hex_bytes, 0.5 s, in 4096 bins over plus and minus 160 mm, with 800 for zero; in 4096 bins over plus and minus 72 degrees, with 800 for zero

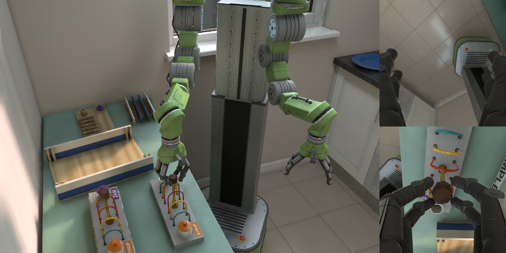R -69 808 911, 0 100 1, -86 1 -50, 24, tips 18 -20 146, 18 20 147, -18 20 147, -18 -20 146. L 423 847 969, 0 100 0, -93 0 36, 126, tips 18 74 147, 18 -74 147, -18 -74 147, -18 74 147. Base. Camera 974, -1 55 84, 100 1 0

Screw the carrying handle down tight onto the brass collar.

800800800800800800EE07FF85E7FF80078F80080078F8008008587FF800800800800800800000800800800800800800800800800800800800800800800
